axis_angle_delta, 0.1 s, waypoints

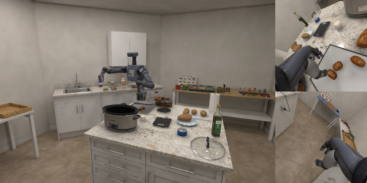R 521 -291 288, 0 -1 -100, 97 26 0, 22, tips 15 21 124, 15 73 126, 7 43 74, -10 40 66, -21 39 59. L 495 611 155, 0 0 -100, -16 -99 0, 49, tips 15 -15 124, 24 -79 125, 6 -79 125, -10 -41 66, -21 -39 60. Base. Camera 1956 1990 715, -69 -69 -22, -71 71 0

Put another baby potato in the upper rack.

right position: 0.0 0.1 0.1; rotation: 0.19 0.01 0.98 0.5; gripper: 2.2; thumb: 0.0 0.0 0.0; index: 0.0 0.0 0.0; middle: 0.0 0.0 0.0; ring: 0.0 0.0 0.0; little: 0.0 0.0 -0.1
left position: 2.1 -0.7 -6.2; rotation: 0.03 -0.02 1.00 6.2; gripper: 4.9; thumb: 0.0 0.0 0.0; index: 0.0 0.0 0.0; middle: 0.0 0.1 0.1; ring: 0.0 0.0 0.0; little: 0.0 0.0 0.0
base: 0.0 0.0 0.0
